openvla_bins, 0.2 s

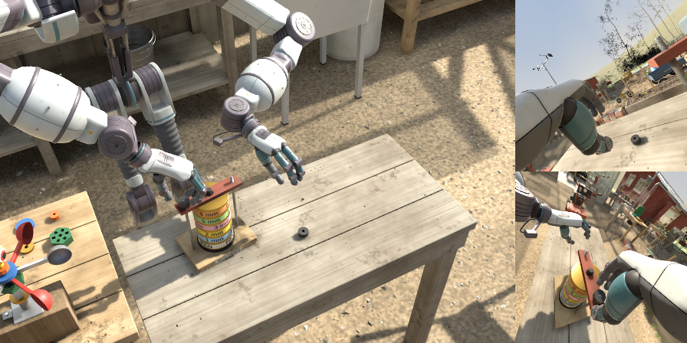R -200 63 1445, 5 70 72, 100 3 -9, 47, tips 21 25 153, 34 92 155, 9 92 155. L 87 18 1606, 49 84 24, -53 7 85, 59, tips 22 -18 154, 33 -97 155, 9 -98 154. Base. Camera 2088, -5 -70 -71

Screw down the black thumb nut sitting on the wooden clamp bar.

128 129 128 127 112 112 100 128 128 128 128 128 128 128 128 128 128 128 128 128 128 128 126 128 128 128 128 128 128 128 128 128 128 128 128
